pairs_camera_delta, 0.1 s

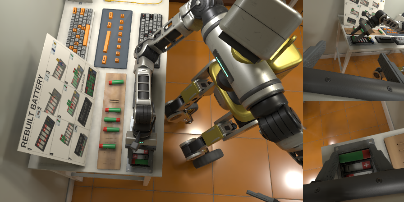R -44 229 1001, -7 88 47, -100 -7 -2, 64. L 272 328 766, -88 -29 38, 41 -85 31, 110. Base. Camera 1059, 4 -37 -93

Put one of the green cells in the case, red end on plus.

R: position x=+0 y=+1 z=+4 rotation rx=+0.0 ry=+0.0 rz=+0.0 grip=-8 | L: position x=+0 y=+0 z=+0 | base forward=+0 left=+0 turn_left=+0.0
